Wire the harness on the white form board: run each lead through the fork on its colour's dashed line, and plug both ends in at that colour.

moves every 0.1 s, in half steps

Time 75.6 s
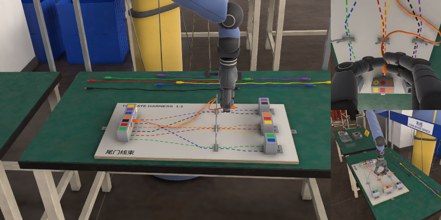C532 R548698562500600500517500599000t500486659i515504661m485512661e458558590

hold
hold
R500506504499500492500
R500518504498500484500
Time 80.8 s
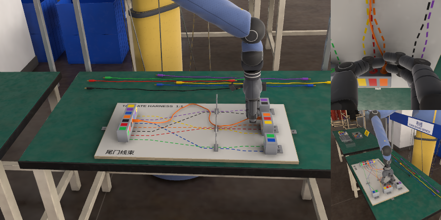C532 R574713565506600499519500598000t500486660i515504660m485511661e479571593

Rt500489500i500520500m500513499
R502492504t500488501
R498488502t500494499i500507500m500505500e508494499
R496480502t500499499i500501500
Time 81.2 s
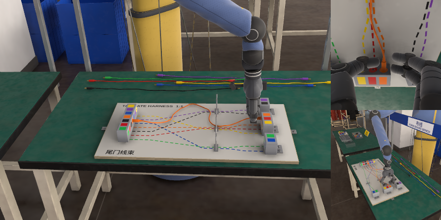C532 R575712565506600499518500598026t500474659i515523660m485523660e479570593

R496464502t500502499
R494450503500498502500t500502500
R492438503500496504500
R487434506501496506500
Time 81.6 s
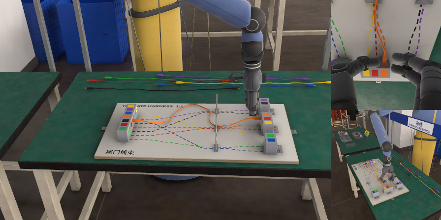C532 R573702565505600499517500599024t500476658i515522660m485523660e476564592

R487442506501496506500
R490458503
R496478502
hold
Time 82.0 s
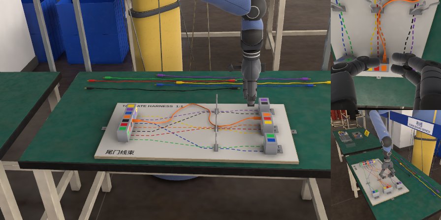C532 R571693565503600499515501599024t500476658i515522660m485523660e474559590

hold
hold
R487488510
R472480518e475490497
